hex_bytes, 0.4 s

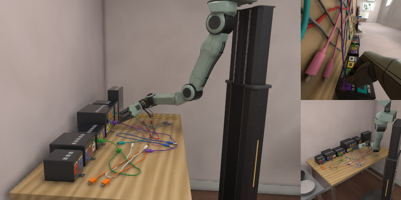R -187 470 1590, -85 52 2, -12 -15 -98, 0, tips 20 48 149, 23 62 150, 8 53 82, -14 50 73. Base. Camera 525, 0 20 98, 100 -1 0

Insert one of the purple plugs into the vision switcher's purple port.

800800800800800800F4B7FC6FF81E7D590E81F80080285D8007ED852800800800
